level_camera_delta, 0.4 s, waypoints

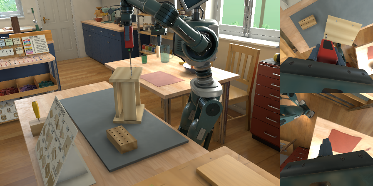R 130 387 1971, 0 100 0, -88 1 48, 0. L -72 221 1352, -2 100 0, 11 0 99, 42. Base. Camera 737, -2 37 93, 100 5 0

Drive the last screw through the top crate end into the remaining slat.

R500500500 L495505500500500500490 B500500500
